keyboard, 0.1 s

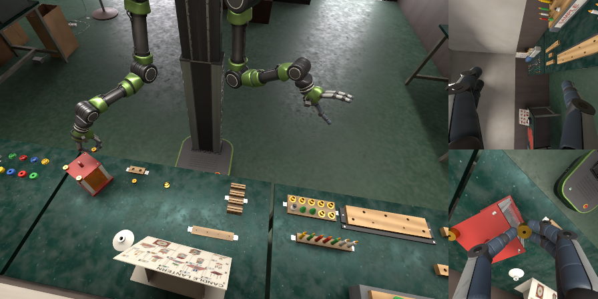R -642 971 684, 1 100 0, 81 0 59, 16, tips 0 -17 145, 12 15 146, -12 16 146. L 486 665 679, 78 14 -61, -11 99 9, 126, tips 0 75 145, 12 -74 147, -12 -74 147. Base. Camera 1176, 2 81 58, 100 -3 0

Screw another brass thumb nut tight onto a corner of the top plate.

R> a9 f5 s1 e1 x15
